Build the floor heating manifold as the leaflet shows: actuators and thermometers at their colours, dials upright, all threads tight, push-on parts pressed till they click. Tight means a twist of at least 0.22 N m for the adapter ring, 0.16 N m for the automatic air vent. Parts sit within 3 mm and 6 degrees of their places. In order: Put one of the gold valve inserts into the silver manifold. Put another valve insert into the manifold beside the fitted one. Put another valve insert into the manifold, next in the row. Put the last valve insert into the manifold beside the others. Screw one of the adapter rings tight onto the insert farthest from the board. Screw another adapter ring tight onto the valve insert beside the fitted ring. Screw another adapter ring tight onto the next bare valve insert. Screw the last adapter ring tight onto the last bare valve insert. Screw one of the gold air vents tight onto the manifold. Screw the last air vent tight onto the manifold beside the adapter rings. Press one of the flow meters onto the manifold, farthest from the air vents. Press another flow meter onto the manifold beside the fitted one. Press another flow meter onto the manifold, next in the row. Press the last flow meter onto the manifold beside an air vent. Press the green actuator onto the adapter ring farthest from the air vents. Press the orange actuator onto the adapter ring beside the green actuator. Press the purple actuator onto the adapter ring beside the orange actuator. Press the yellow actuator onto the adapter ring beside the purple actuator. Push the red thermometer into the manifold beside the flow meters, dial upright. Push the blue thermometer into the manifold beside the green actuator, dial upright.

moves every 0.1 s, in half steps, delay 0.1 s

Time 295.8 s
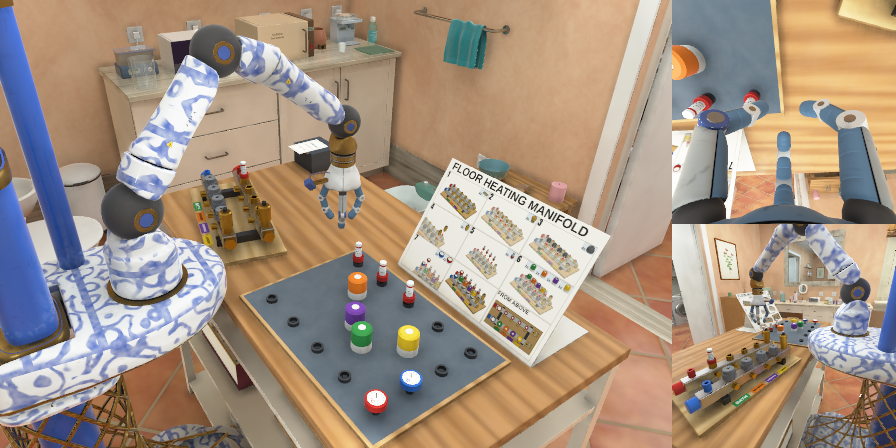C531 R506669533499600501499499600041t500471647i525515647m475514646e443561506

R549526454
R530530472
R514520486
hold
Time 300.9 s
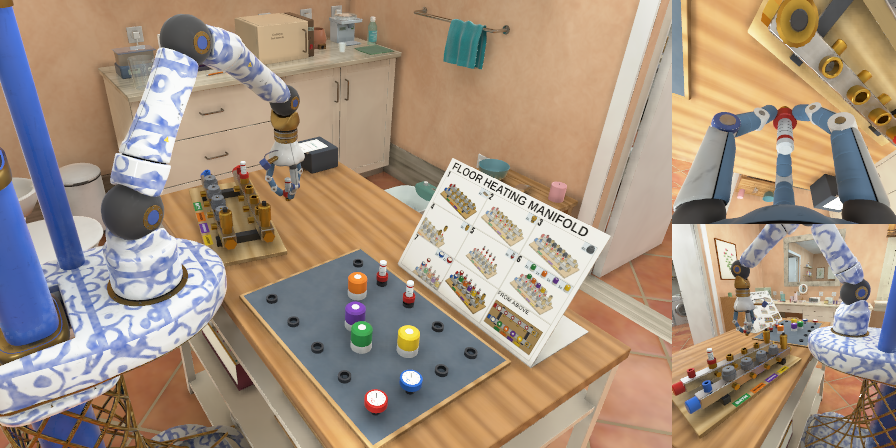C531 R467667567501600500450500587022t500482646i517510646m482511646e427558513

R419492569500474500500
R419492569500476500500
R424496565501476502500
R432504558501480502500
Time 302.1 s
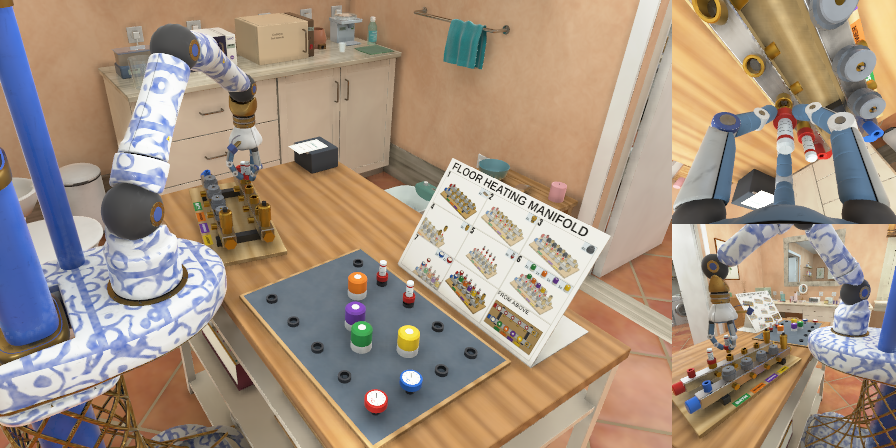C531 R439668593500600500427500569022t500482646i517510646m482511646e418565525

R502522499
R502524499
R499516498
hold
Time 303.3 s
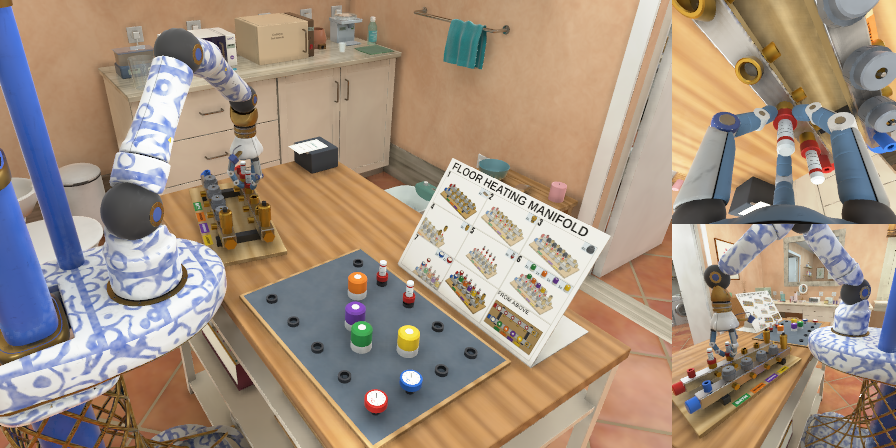C531 R439675593500600500427500569022t500483646i516510646m483510646e419567528

R500526500500500500500t500516492i480488488m520488488
R500526500t500517492i479488488m521487488
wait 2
R501516502
R501508502
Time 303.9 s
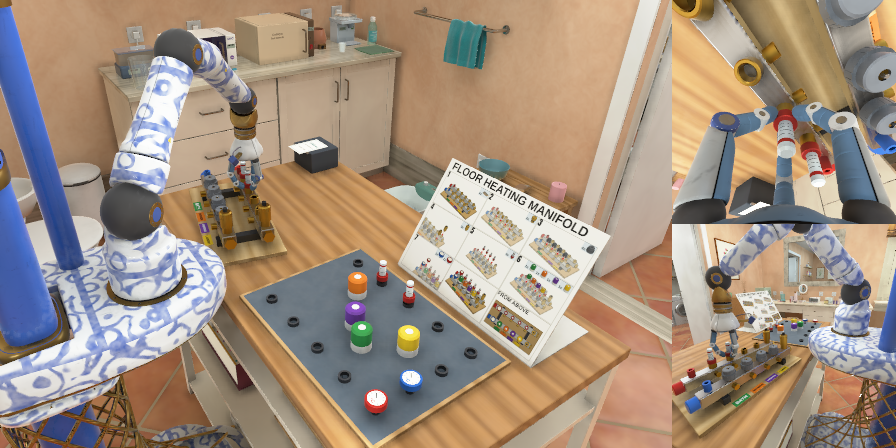C531 R439676593500600501427499569021t500484645i516510645m483510645e419568528

R500500500
R500492500
R500492500
hold
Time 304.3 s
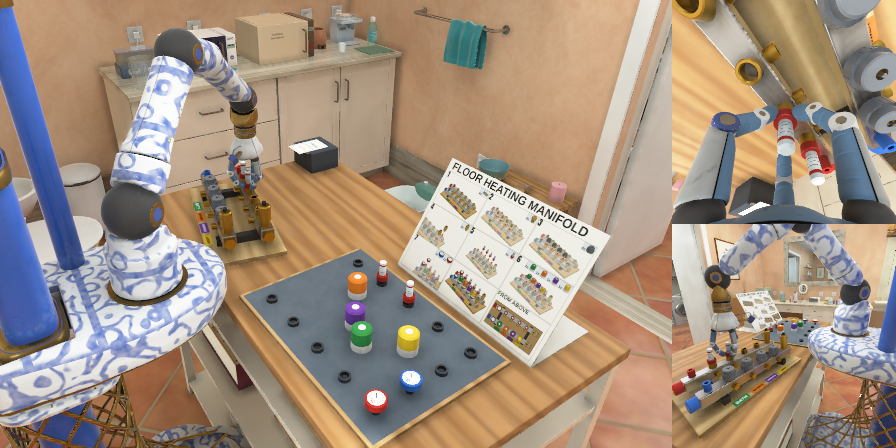C531 R439675593500600500427500569021t500483646i517510645m483510646e419567527

hold
Rt500509496i489493495m512493495
Rt500500499i499500500m501500500
Rt500499500i501500500m499500500
Rt500499499i501501499m499501499
Rt500499500i501501499m499501499
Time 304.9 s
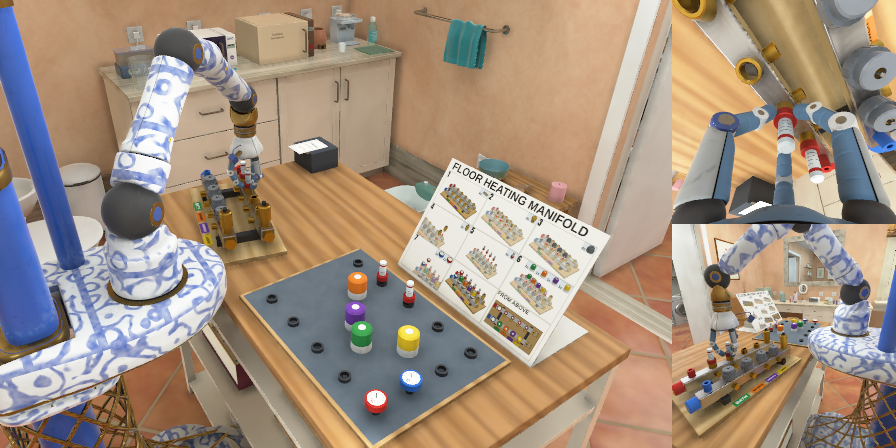C531 R439675593500600501427500569025t500481646i518510647m481511647e419567527

Rt500498500i502501500m498501500
R500500500t500490500i507504500m493504500
Rt500491500
Ri504502500m496502500
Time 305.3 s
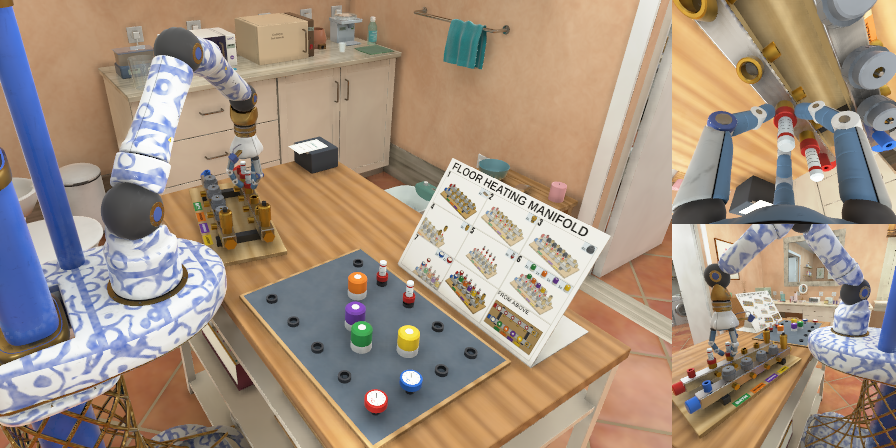C531 R439675593500600501427500569031t500478646i521512646m479513646e419567527

hold
Ri500500501
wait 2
R500474500
R502448499m500500501
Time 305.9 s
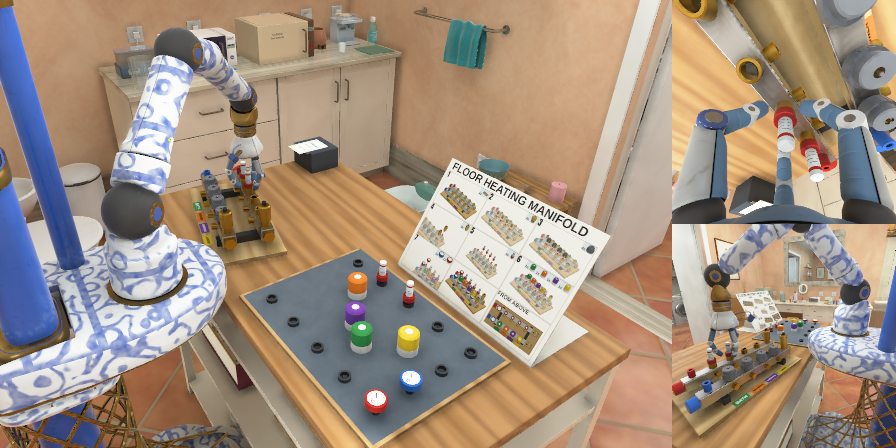C531 R439675593500600501427500569042t500471646i525514647m475515646e419567527

R504434494
R512440487500504500500
R533458468500512500500
R555480447498518501500
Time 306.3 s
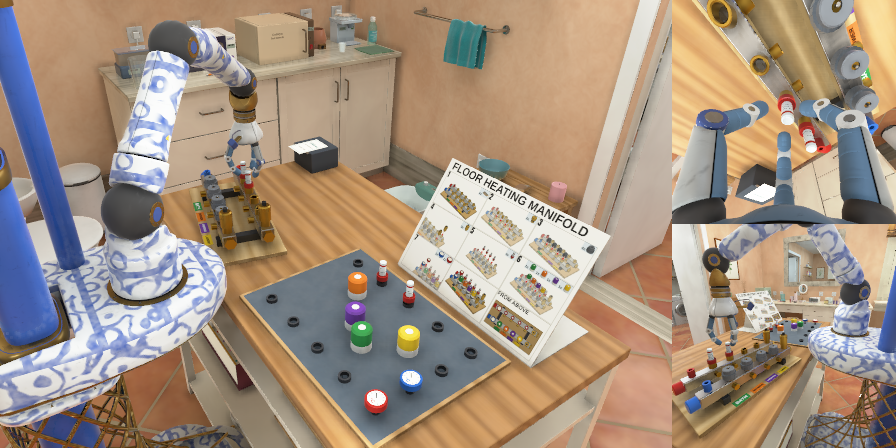C531 R440663592500600501428499570042t500471646i525514647m475515647e418562522

R572494435498522501500e513480467
R576502429498524501500e514482469
R576506429500526500500e517484472
R578508428500526500500
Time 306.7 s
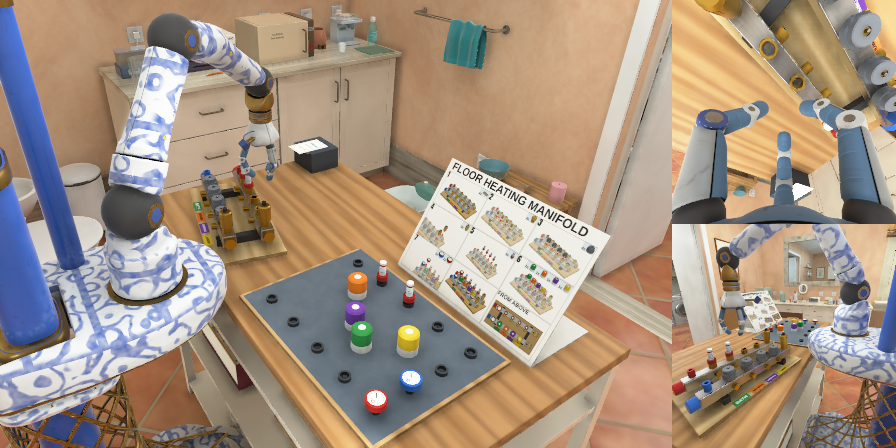C531 R453660578500600501440499580042t500471646i525514647m475515647e421558515

R577508426498526501500
R577508426497526499500
R578510428499524498500
R578510428500524500500
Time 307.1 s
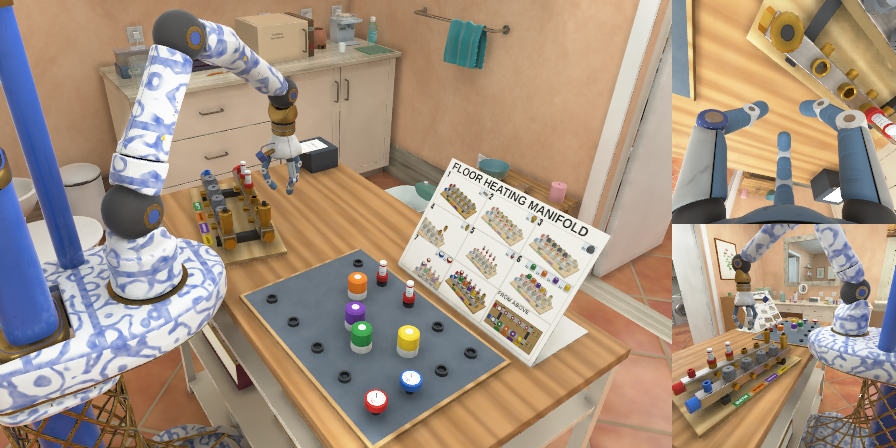C531 R470662563499600501456499590042t500471646i525514647m475515647e426555509

R577510426498526501500
R577510426497526499500
R577510426499526498500
R578508428500526500500
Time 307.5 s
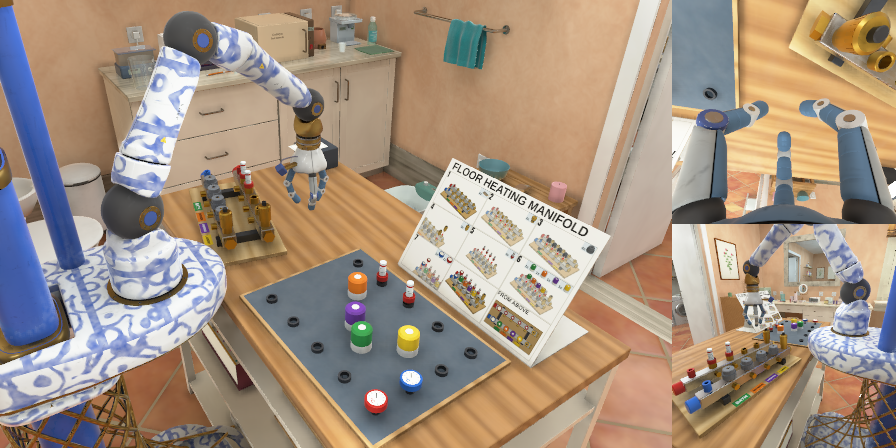C531 R486664547499600500474500597042t500471646i525514647m475515647e433556505

R578508428500526500500
R578510428499524498500e536516493
R577510426499526498500e537518495
R577510426500526500500
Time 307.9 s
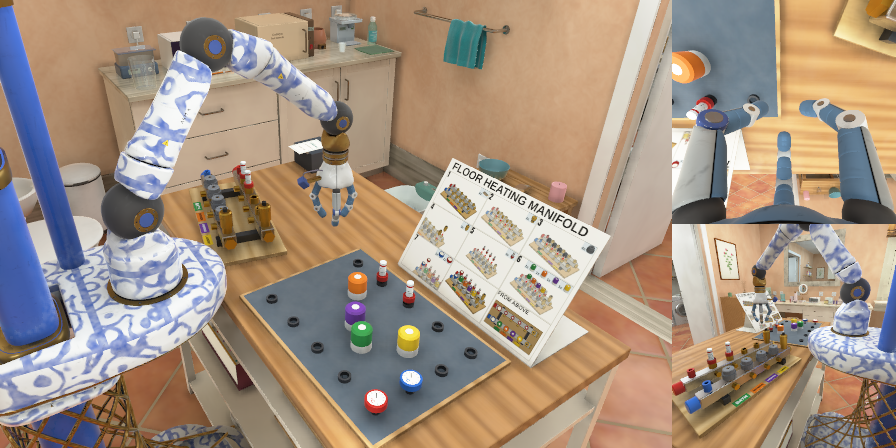C531 R502666531500600501493499600042t500471646i525514647m475515647e441558502

R575510427500526500500
R575512427499524498500
R571516433499522498500
R563520440499518498500
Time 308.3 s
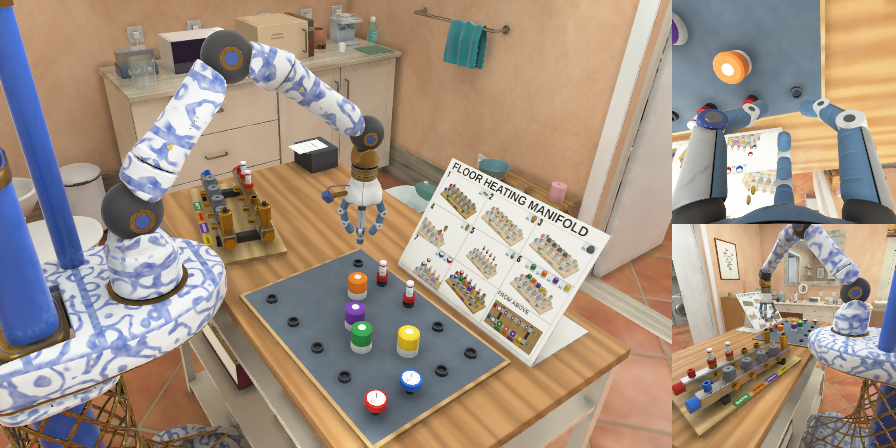C531 R518669515499600500511500599042t500471646i525514647m475515647e450563500

R548526457499512498500
R530528472
R514518486
hold
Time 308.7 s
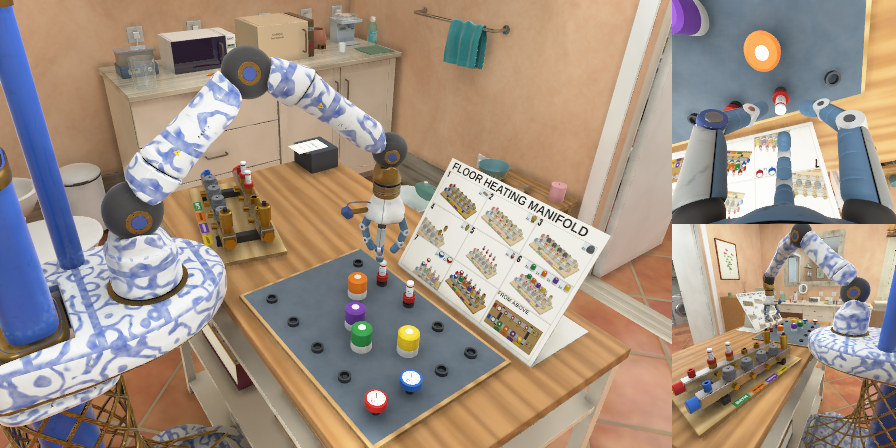C531 R528674505500600500520500598042t500471646i525514647m475515647e459569497

hold
hold
hold
hold
R498510501
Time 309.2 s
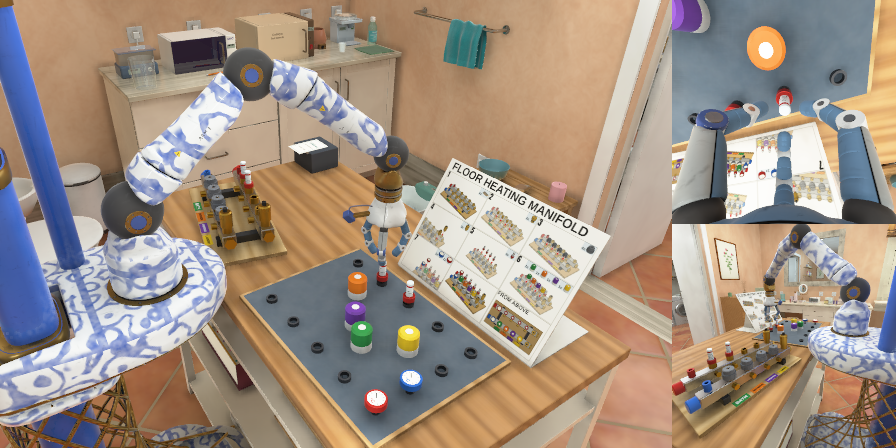C531 R529675504500600500520500598042t500471646i525514647m475515647e459569497

R499520503
R501536502
R500548500
R500550500
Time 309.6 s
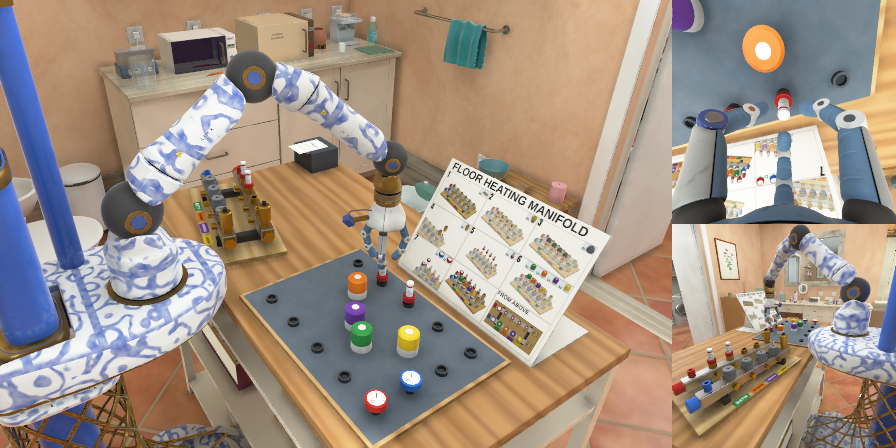C531 R529679504500600500520500598042t500471646i525514647m475515647e461571498

R500544500
R500534500
R499526498
R498514501
